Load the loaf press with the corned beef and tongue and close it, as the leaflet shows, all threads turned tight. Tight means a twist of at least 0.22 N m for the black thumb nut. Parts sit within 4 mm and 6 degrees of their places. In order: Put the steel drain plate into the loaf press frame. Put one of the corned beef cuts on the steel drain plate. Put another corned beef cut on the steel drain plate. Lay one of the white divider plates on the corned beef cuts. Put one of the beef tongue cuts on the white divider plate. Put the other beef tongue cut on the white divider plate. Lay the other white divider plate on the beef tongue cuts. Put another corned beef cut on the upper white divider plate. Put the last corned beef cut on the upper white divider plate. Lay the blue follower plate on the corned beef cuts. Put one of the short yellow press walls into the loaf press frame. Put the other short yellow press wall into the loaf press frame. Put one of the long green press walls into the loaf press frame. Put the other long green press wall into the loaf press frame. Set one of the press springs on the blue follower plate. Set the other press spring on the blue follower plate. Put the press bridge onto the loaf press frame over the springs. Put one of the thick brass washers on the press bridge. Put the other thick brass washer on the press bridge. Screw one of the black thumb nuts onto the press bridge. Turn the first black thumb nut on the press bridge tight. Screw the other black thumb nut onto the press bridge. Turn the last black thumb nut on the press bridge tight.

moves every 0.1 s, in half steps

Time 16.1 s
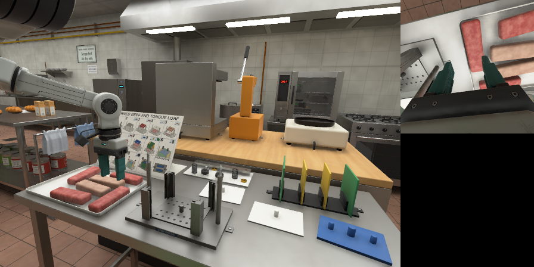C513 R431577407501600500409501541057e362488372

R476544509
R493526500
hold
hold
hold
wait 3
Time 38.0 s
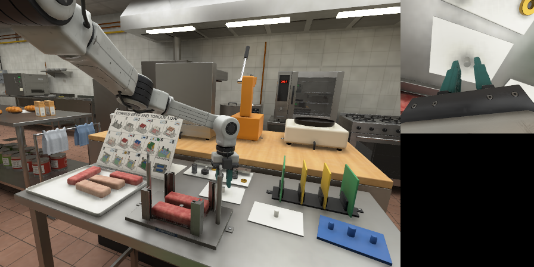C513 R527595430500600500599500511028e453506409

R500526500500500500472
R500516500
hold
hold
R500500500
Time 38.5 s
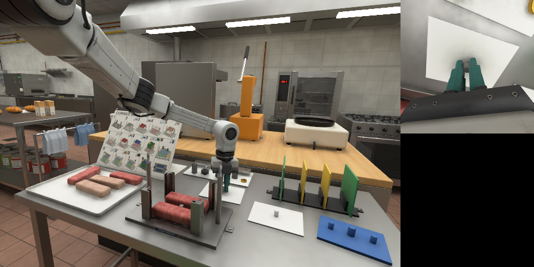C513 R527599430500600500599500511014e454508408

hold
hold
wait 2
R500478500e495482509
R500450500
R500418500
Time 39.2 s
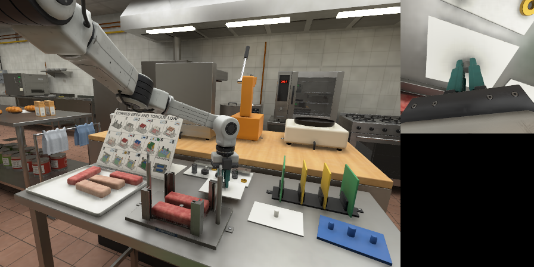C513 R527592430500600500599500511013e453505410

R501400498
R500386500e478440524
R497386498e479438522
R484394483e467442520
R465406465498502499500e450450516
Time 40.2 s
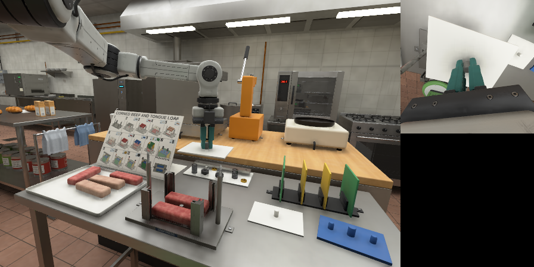C513 R507549410500600501600500509013e427483416

R422468421499502502500
R422480421
R427496424
R450534448497502501500
R478570475
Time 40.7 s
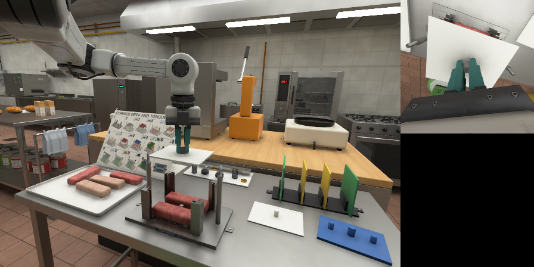C513 R490551394500600500600500508013e411483413

R495590492e499546490
R499588497
R500572500
R500552500
R500526500
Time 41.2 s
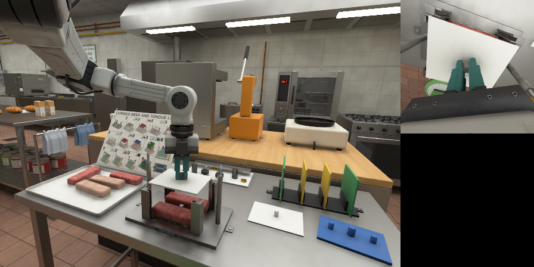C513 R490570393500600499600501508013e411493410

hold
hold
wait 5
R500502500
R501508498
R501512498
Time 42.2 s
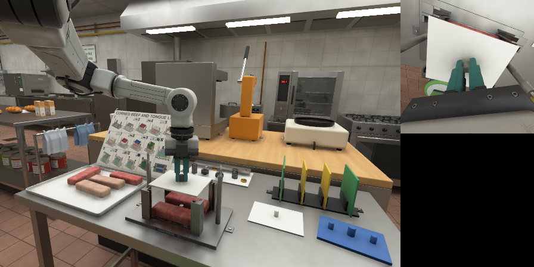C513 R490571393500600500600500508013e411495410

R500516500
R500528500
R500544500
R501554498
R500556500
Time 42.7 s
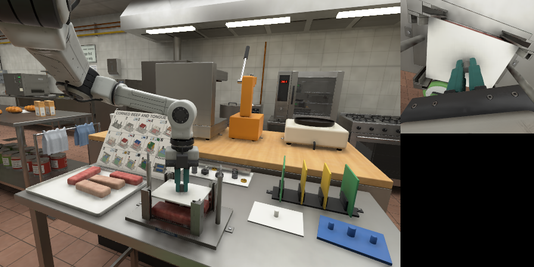C513 R490580393499600500600501508013e412500408

R500546500
R500530500
R499514497
hold
hold
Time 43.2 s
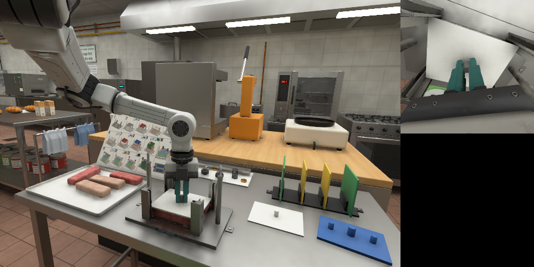C513 R490587393500600500600500508013e413504407

hold
R500498500500500500515
hold
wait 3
R500500500
R500488500
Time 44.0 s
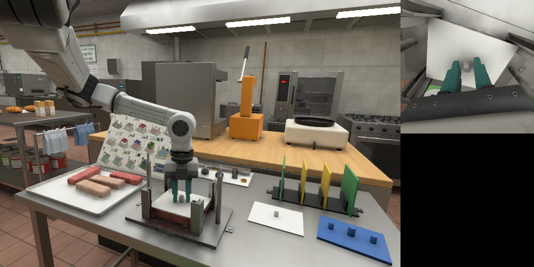C513 R490587393500600500600500508028e413504407

R500466500
R489442498500494500528
R474426493500486500500
R445430490500478500500
R418450485500472500500
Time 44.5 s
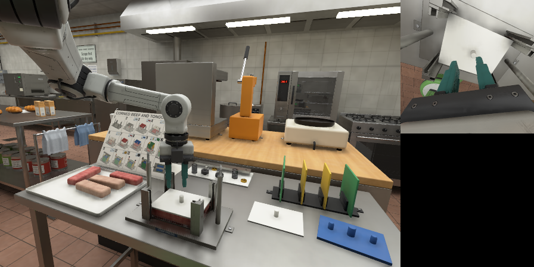C513 R484573392500600500599500517040e405496407

R398472487500470500500
R390488491499470502500
R388498499499470502500
R388502506500470500500
R390506515500470500500
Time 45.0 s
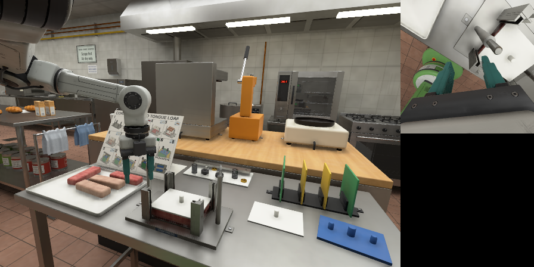C513 R456570391500600500590500543056e376490389

R393510526499470502500
R395512537499470502500
R400512544500470500500
R405512552500470500500
R408514561500470500500
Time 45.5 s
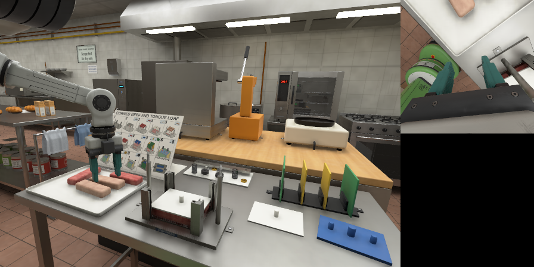C513 R429573401500600499575500567056e359483368

R415516570500470500500
R419518575502470501500
R427522577502470501500e501510498
R436526578500470500500e508518510
R449530567500474500500e511518516
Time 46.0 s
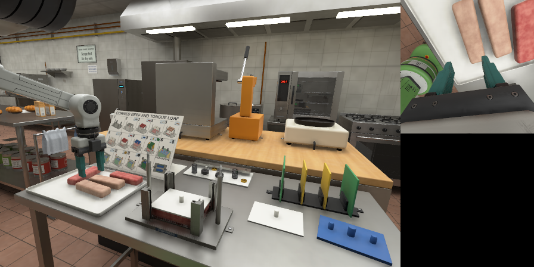C513 R408578420500600499553501585056e358485365

R467530546502482501500e510518513
R483522525502490501500e507518507
R494510510
R499502502
hold
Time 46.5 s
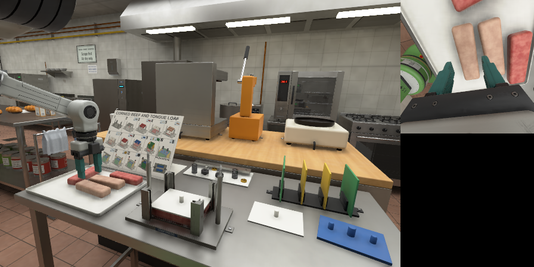C513 R403583427500600500546500589056e360488367

hold
hold
R510510495
R521522489
R531532484
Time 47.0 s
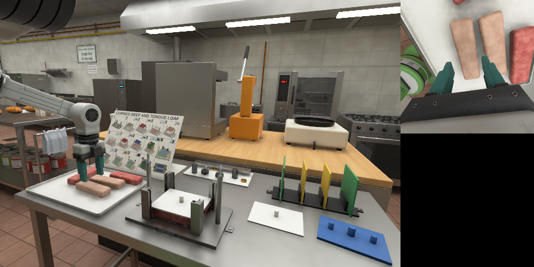C513 R406586425500600500546500589056e360490367

R532538482500502500500
R527536486
R518534490
R508528495
R502524497500500500460
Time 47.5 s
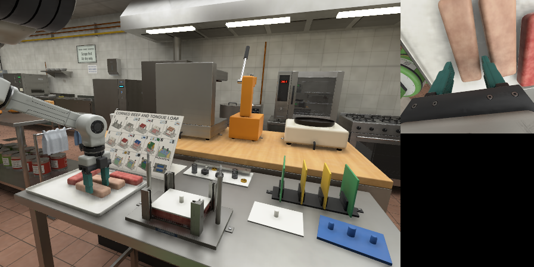C513 R411595423500600500546500589056e363496368

R500516500500500500460
R500508500500500500460
hold
R500500500500500500460
R500500500500500500490
R500500500500500500490
R500500500500500500490
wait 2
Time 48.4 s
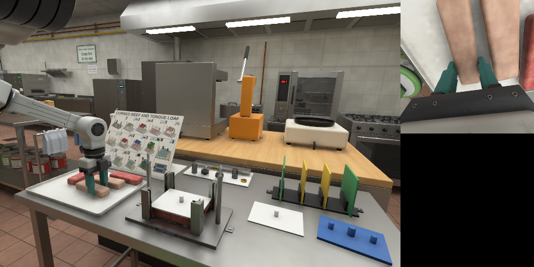C513 R411597423500600500546500589042e364498369

hold
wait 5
R498480499
R501456498
R506430499e484452499
R516416493e485446502
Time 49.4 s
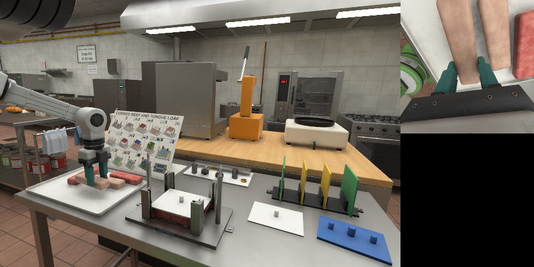C513 R412586422500600500546500589042e362493368

R538418476e490452505
R564432457500498500500e498468511
R580448446e506482518
R584460439500498500500e511492523
R586468433500496500500e517500529
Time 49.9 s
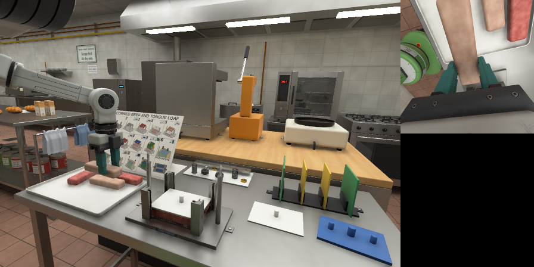C513 R430571410500600500545500589042e361485371

R585474430
R585478430498498499500
R587482431498498499500
R590484433
R593484437499498502500
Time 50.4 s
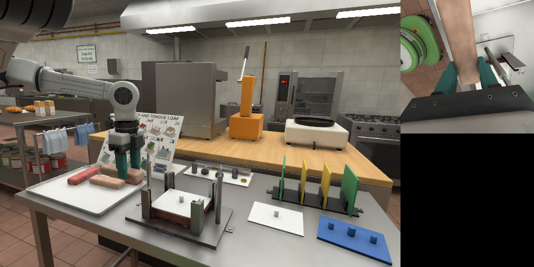C513 R453566392500600500543500590042e371491383

R596486444
R600488451500498500500
R606492462
R608494473500498500500
R606500488500496500500
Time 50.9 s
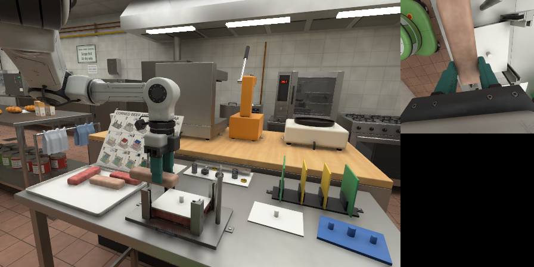C513 R481564382500600500541501591042e397503400

R600506498
R569518502
R537526504
R512518503
hold
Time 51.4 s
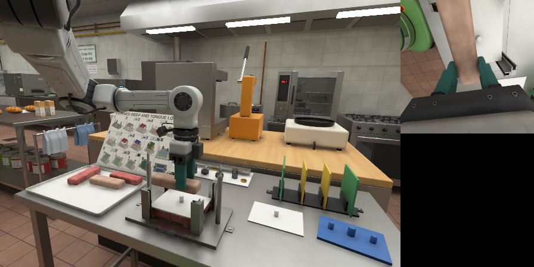C513 R493569382500600500540500592042e414509405

hold
R500498500
R500500500
R500502500
R501506498
R501510498
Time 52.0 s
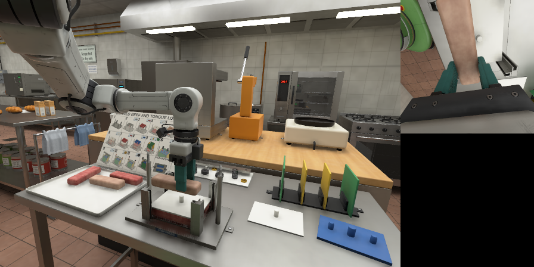C513 R494570382500600500540500592042e414509405

R500516500
R497528501
R498540499
R500548500
R500552500
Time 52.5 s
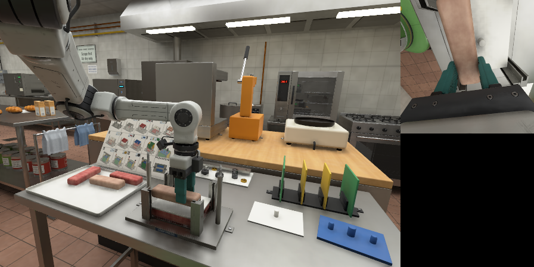C513 R494580382500600500540500592042e414513402

R500542500
R500526500
R500510500
hold
hold
R498500499500498500514
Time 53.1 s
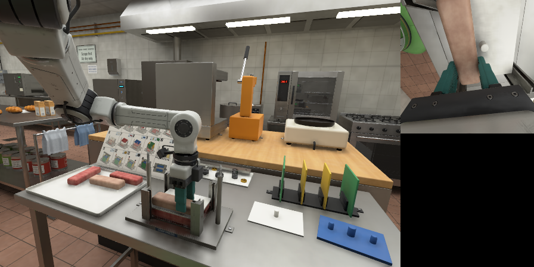C513 R494585382500600500540500592042e414516401

hold
hold
hold
hold
hold
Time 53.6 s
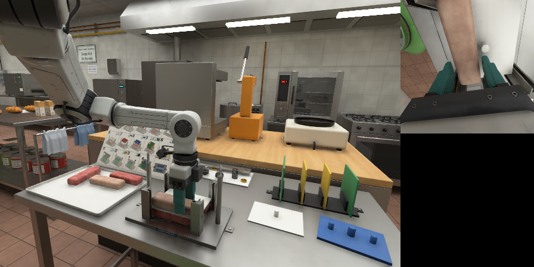C513 R493585382500600500539500592056e413516400

R500488500
R500468500
R488448500
R467436501
R438442506
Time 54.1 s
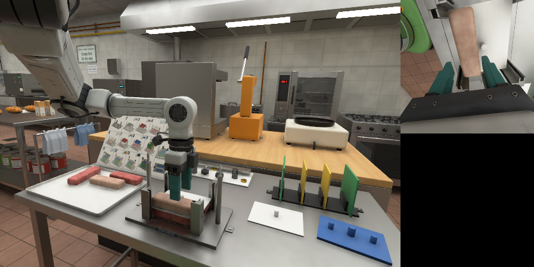C513 R489574382500600500539500592056e410511402

R412462509
R399480515500498500500e394450466
R396488520e392448455
R397494526499498502500
R398498531
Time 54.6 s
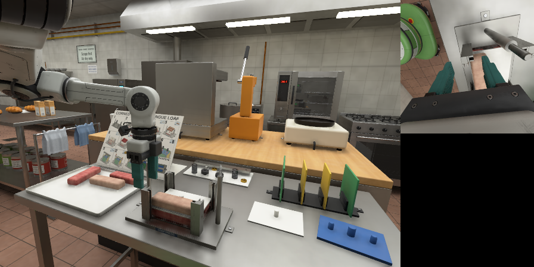C513 R462570388500600500538500593056e383499392

R400500540
R403502546500498500500
R408504554
R411504560
R417506566500498500500
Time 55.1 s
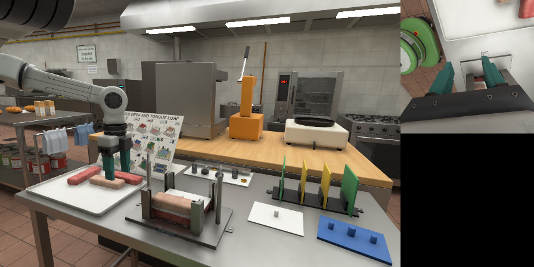C513 R437571401500600500537500593056e365487376

R423508572
R428510578
R433510583
R438514586502498501500
R443518589
